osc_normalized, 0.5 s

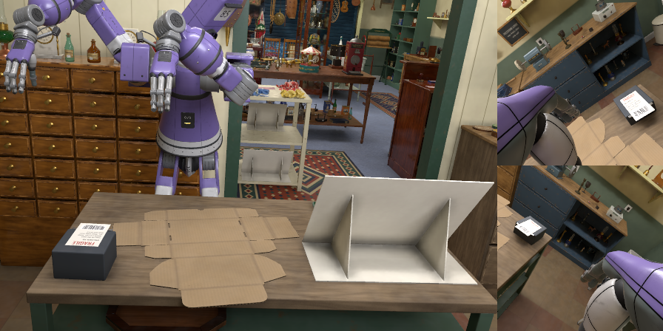R 373 -469 354, 0 0 -100, 100 0 0, 96, tips 15 -12 123, 21 106 124, 4 106 125, -13 107 122. L 580 -46 369, 0 0 -100, -100 0 0, 96, tips 15 12 123, 21 -106 124, 4 -106 125, -13 -107 122. Base. Camera 1786 102 630, -94 8 -33, 6 100 7

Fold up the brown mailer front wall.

[0.000, 0.000, 0.000, 0.000, 0.000, 0.000, -1.00, 0.000, 0.000, 0.000, 0.000, 0.000, 0.000, 0.000, 0.000, 0.000, 0.000, 0.000, 0.000, 0.000, 0.000, 0.000, 0.000, 0.000, 0.000, -1.00, 0.000, 0.000, 0.000, 0.000, 0.000, 0.000, 0.000, 0.000, 0.000, 0.000, 0.000, 0.000, 0.040, 0.399, -0.011]
